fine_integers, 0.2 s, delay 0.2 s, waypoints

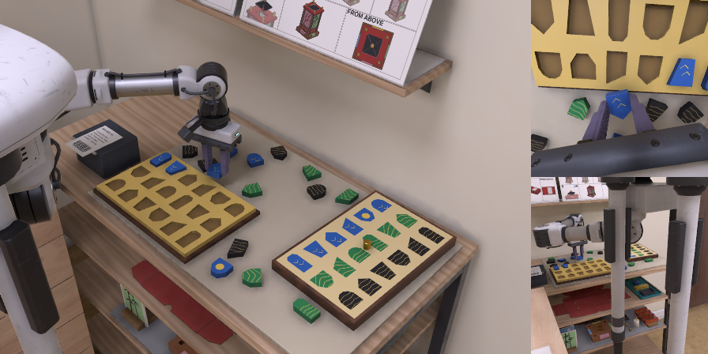R 735 -12 864, 1 0 -100, -7 100 0, 33. Base. Camera -192 -720 1722, 68 42 -61, 53 -85 1
73456,-1154,86445,-1132,31333,-39,3294,0,0,0

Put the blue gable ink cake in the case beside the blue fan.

69280,4184,86261,3259,31248,-84,2693,7,31,-4
